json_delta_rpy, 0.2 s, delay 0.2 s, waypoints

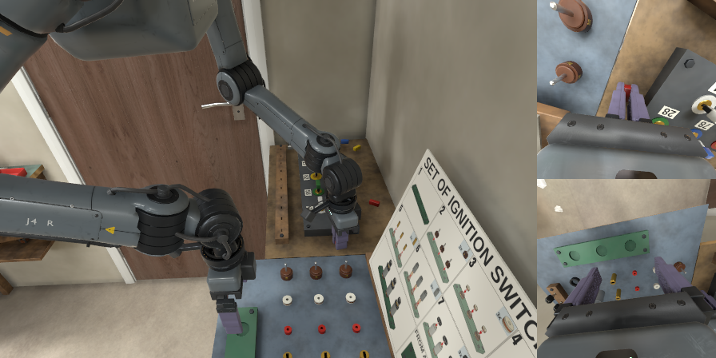R 90 -236 108, 0 0 -100, 0 100 0, 94. L 316 4 -12, 0 0 -100, -22 98 0, 11. Base. Camera 211 -603 652, -8 80 -59, 99 2 -10

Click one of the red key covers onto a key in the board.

{"right": {"position": {"x": 0.0, "y": -0.3, "z": 0.2}}, "left": {"position": {"x": 0.9, "y": 7.6, "z": 53.5}, "rotation": {"roll": -0.1, "pitch": 0.0, "yaw": 0.2}, "grip": 0.00}, "base": {"forward": -0.6, "left": 0.0, "turn_left": 0.0}}
